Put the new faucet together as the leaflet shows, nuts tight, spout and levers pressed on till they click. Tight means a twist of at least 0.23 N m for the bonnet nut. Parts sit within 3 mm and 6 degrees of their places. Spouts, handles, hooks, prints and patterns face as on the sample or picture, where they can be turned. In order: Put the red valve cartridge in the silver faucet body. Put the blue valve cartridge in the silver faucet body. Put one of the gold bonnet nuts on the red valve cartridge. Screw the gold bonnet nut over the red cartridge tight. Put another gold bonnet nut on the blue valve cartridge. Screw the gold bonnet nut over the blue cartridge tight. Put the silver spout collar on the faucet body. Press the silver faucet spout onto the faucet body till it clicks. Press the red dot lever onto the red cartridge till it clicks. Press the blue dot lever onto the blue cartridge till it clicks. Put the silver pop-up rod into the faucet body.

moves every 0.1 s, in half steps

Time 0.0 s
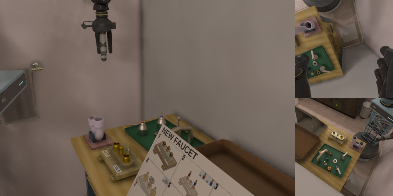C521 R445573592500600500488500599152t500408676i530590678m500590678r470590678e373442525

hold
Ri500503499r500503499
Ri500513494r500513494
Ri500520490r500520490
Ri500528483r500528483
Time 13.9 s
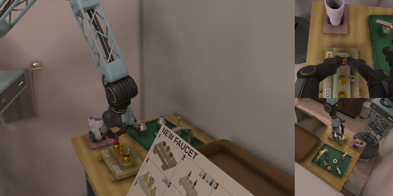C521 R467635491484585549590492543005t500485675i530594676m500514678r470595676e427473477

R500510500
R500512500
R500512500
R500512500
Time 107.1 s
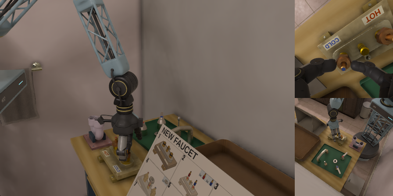C521 R479645470500600499515501599028t500473658i530618663m500524660r470618663e428472484

R500500498500528500500t500504498i500495504m500492497
R500500500500574500500i500496503r500495504
R500502500500606500500t500505498i500497502m500490496r500494504
R500502500500616500500i500499500e509510557
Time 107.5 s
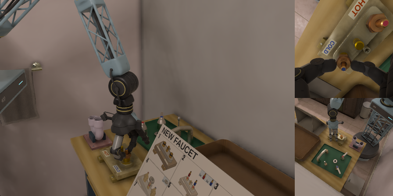C521 R479645470500600500555500583028t500473658i530612668m500524660r470611668e428473489

R500502500500616500500t500506498m500489496r500498501
R500502500500616500500t500507497i500501499m500488495r500496502
R500502500500616500500i500502499r500495503e511516565
R500502500500616502500i500502499m500487494r500493504
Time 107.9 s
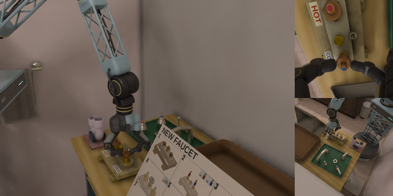C521 R479645469500600500599500515028t500473658i530606671m500524660r470605671e430475501

R500502500498612502500r500494503
R500502500498608500500
R500502500500588500500r500496502
R500502500500548500500i500499500r500496502
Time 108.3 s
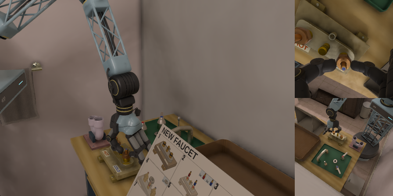C521 R479645469500600500586500449028t500473658i530609670m500524660r470599674e432479513

hold
hold
Rt500506498i500498502m500490496
R500500500500492500500t500502499i500499501m500496499
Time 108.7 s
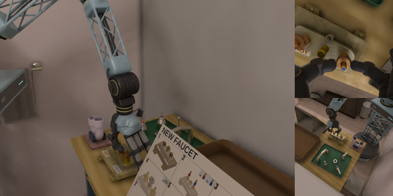C521 R479645469500600500579500438028t500472658i530607670m500524660r470596676e432479514

R500500502500456500500t500499500i500500501m500501500r500501500e497494484
R500502502500416500500
R498502500500394500500t500499500
R498500500500390500500t500498500i500501499m500501500
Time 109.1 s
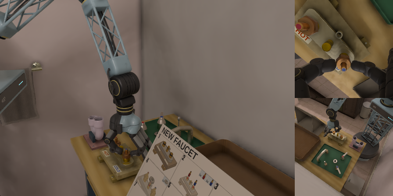C521 R479645469500600500599500483029t500472658i530606671m500525660r470597676e431477507

R500500500502388500500t500497500i500505496m500504500r500506496
R500500500502386500500i500506496r500514492e493486440
R500498498500384498500i500515489r500520487
R498498500500384498500i500513490r500516489
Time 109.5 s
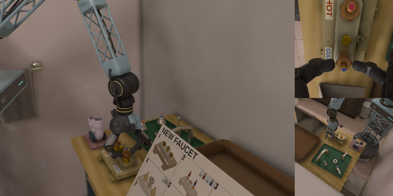C521 R479645469500600500580500560035t500469658i530610669m500528660r470610669e429474495

R500500500500384500500i500508494r500513490
R500500498500386500500i500505496r500509493
R500500500500416500500i500505496r500506495e495496462
R500498500502462500500i500505496
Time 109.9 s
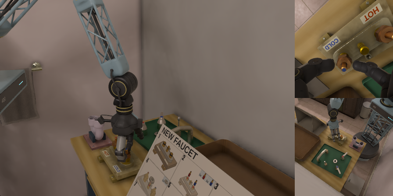C521 R479645469500600499516501599036t500469658i530619662m500529660r470624658e427472484

Ri500505495
R500500500500502500500r500503497
Ri500504496
Ri500503497
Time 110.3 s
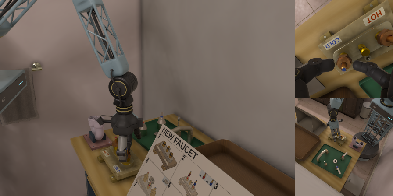C521 R479645469500600500512500599036t500469658i530620661m500529660r470622660e427472484

Rt500501500i500505495m500499500r500503497
Rt500505500m500496500
R500500500m500495500
Rt500505500m500495500
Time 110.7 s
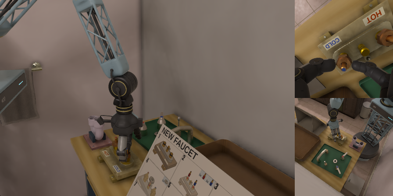C521 R479645470500600500513500599030t500472658i530619662m500526660r470621660e427472484

Rm500495500
Rt500503500m500499500
Rt500500499i500505496m500496498r500503497
Rt500502498i500501499m500492496r500499500
Rt500505497i500497503m500487494r500496504
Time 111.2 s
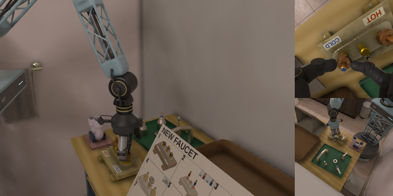C521 R479645470500600500513500599027t500473658i530620661m500524660r470620662e427472484

R500500498500532500500t500505497i500493506m500488494r500493505
R500500498500578500500t500507497i500493506m500487494r500494504
R500500498500610500500i500493505r500492505e509508555
R500500498500618500500i500495504m500488495r500492505
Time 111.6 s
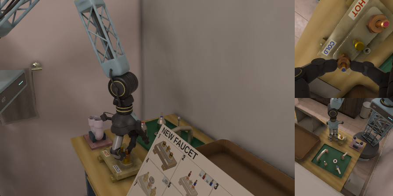C521 R479645470500600500555500584024t500475657i530611668m500522659r470611668e428473490

R500500498500618502500i500495503r500492505
R500502498500618502500i500496502r500492505
R500502498500616500500i500499501r500492504e511516565
R500502498498614500500
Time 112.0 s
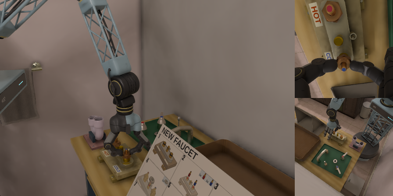C521 R479645470500600501599500515024t500475657i530603674m500522660r470601673e430476502

R500502498498612500500
R500502498500610502500r500496502
R498502498500588500500
R498502498500546500500
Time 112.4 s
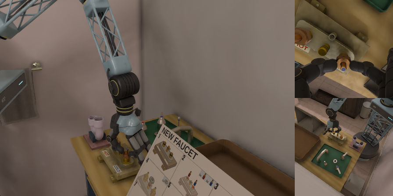C521 R479645469500600501583500444024t500474657i530606672m500521660r470596676e432479513

hold
hold
R498500498498500500500t500505498m500491497
R498500498498492500500t500502499i500501500m500496499
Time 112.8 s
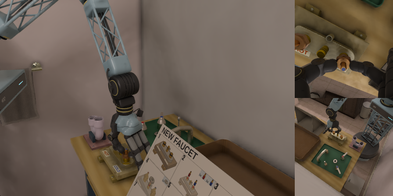C521 R479645469500600500579500439024t500474658i530606672m500521660r470595676e432480514

R498500500500456500500t500499500m500501500
R498502500500418500500
R498502498500396500500t500498500i500500501m500501500e496484446
R500500500500388500500t500498500m500501500
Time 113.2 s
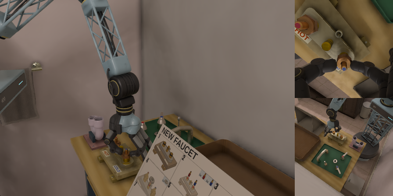C521 R479645469500600500598500482027t500473658i530607671m500524660r470595676e431477507

R500500502502386500500t500497500m500502500
R498500500502386500500t500496500i500505497m500505499r500509496e493486440
R500500500500384500500i500508495m500505499r500517491
R498500502500382500500i500514489m500504500r500517490
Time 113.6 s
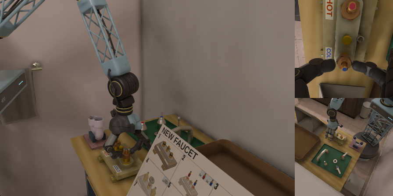C521 R479645469500600500580500560034t500470657i530609670m500528660r470603673e429474495

R500498500500384500500i500511492m500501500r500513491
R500498498500386500500i500510492r500511492
R500500500502418500500i500507494r500511491
R500500500502462500500r500509493
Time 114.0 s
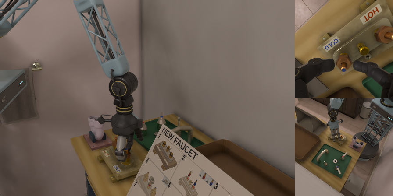C521 R479645470500600499520501598037t500469657i530621661m500529660r470618663e428473484

Ri500503497
Rr500504496
R500500502t500501500r500502498
Rt500504500m500496500
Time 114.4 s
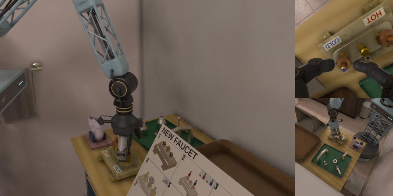C521 R479645470500600500512500599037t500469657i530624657m500529660r470624658e428473483

Rt500505500
Rm500496501
Rt500503501m500496501
Rt500498500m500499500
Rt500500499i500499501m500496498r500498501
